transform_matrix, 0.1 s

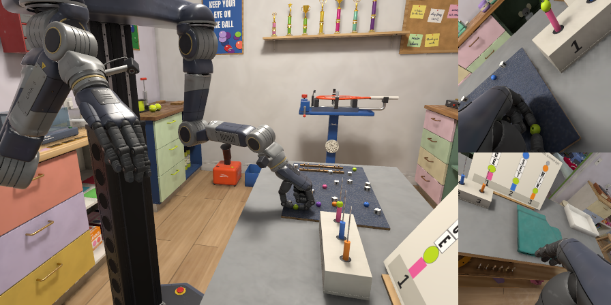R 355 -240 250, 0 0 -100, 100 0 0, 96, tips 15 -12 123, 21 106 124, 4 106 125, -13 107 122, -28 104 102. L 450 230 5, 0 0 -100, -92 -39 0, 4, tips 18 -32 107, 18 -59 109, 6 -43 74, -10 -41 66, -21 -39 60. Base. Camera 826 -493 412, -64 72 -28, 75 66 -2
right matrix: 0.002 1.000 -0.002 0.355 1.000 -0.002 0.001 -0.240 0.001 -0.002 -1.000 0.250; gripper: 0.096; thumb: 0.015 -0.012 0.123; index: 0.021 0.106 0.124; middle: 0.004 0.106 0.125; ring: -0.013 0.107 0.122; little: -0.028 0.104 0.102
left matrix: 0.389 -0.921 0.001 0.450 -0.921 -0.389 0.001 0.230 0.000 -0.001 -1.000 0.005; gripper: 0.004; thumb: 0.018 -0.032 0.107; index: 0.018 -0.059 0.109; middle: 0.006 -0.043 0.074; ring: -0.010 -0.041 0.066; little: -0.021 -0.039 0.060
base: 0.000 0.000 0.000

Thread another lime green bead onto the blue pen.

right matrix: 0.002 1.000 -0.003 0.355 1.000 -0.002 0.002 -0.240 0.002 -0.003 -1.000 0.250
left matrix: 0.389 -0.921 0.000 0.450 -0.921 -0.389 0.001 0.230 -0.001 0.000 -1.000 0.004; gripper: 0.003; thumb: 0.018 -0.032 0.106; index: 0.018 -0.059 0.107; middle: 0.006 -0.043 0.071; ring: -0.010 -0.041 0.064; little: -0.021 -0.039 0.058
